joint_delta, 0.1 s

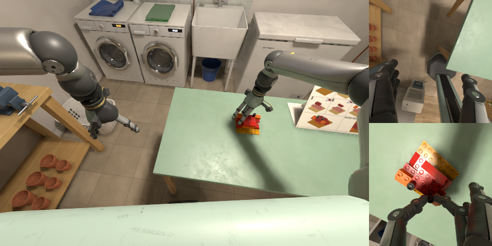R joints 88 42 -110 69 -69 7 -6, 603 -363 898, -1 2 -100, -56 83 2, 10, tips 0 -15 144, 23 83 143, 0 13 146, -23 77 145. L joints 122 50 -122 129 -72 12 -105, 421 242 1059, 0 0 -100, 0 -100 0, 126, tips 0 76 145, 23 -74 147, 0 -74 147, -23 -74 147. Torso joints 815. Base. Camera 126 -3 1529, 56 -2 -83, -4 -100 0

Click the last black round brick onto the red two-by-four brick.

R499502500501501499500490t500511496i500500500m500482492r500500500 L500500500501500500501500 B500500500
